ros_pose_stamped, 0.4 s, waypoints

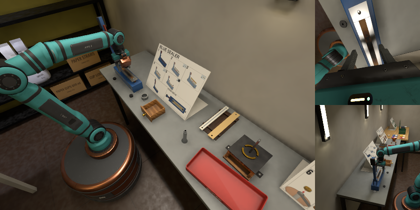R 470 -14 120, 2 5 -100, 92 -39 0, 64. Base. Camera -87 -796 710, 50 46 -74, 60 -80 -9
pose: {position: {x: 0.4695, y: -0.0136, z: 0.1201}, orientation: {x: -0.833, y: -0.552, z: -0.023, w: 0.015}}
gripper: {position: 0.0642}
base: {forward: 0.0000, left: 0.0000, turn_left: 0.000}

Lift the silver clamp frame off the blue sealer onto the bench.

pose: {position: {x: 0.4752, y: -0.0244, z: 0.0881}, orientation: {x: -0.813, y: -0.582, z: -0.001, w: 0.004}}
base: {forward: 0.0001, left: 0.0002, turn_left: 0.000}
